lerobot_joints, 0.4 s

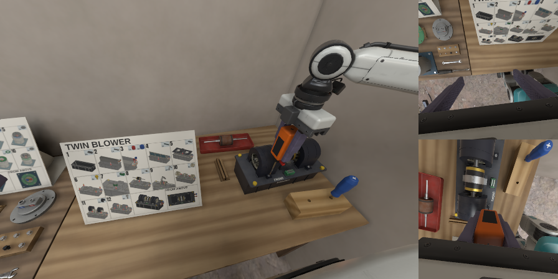R joints 122 68 -111 116 105 -92 137, 388 -318 239, 0 1 -100, -100 1 0, 42. L joints 149 65 -113 112 -56 110 -132, 330 320 388, 0 0 -100, 0 -100 0, 128. Torso joints 407. Base. Camera 151 -21 563, 72 -19 -67, -25 -97 0
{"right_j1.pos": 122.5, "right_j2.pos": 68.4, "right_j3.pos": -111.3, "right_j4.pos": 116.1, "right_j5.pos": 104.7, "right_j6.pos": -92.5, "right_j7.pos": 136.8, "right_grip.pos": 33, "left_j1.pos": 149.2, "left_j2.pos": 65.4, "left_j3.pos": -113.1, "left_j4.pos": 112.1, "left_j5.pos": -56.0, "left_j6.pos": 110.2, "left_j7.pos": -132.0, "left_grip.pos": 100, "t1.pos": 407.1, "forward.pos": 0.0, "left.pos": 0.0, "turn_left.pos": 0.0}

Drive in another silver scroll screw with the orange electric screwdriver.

{"right_j1.pos": 122.7, "right_j2.pos": 68.3, "right_j3.pos": -111.0, "right_j4.pos": 116.0, "right_j5.pos": 105.0, "right_j6.pos": -92.9, "right_j7.pos": 136.2, "right_grip.pos": 25, "left_j1.pos": 149.2, "left_j2.pos": 65.6, "left_j3.pos": -113.1, "left_j4.pos": 112.2, "left_j5.pos": -56.0, "left_j6.pos": 110.1, "left_j7.pos": -132.0, "left_grip.pos": 100, "t1.pos": 407.3, "forward.pos": 0.0, "left.pos": 0.0, "turn_left.pos": 0.0}
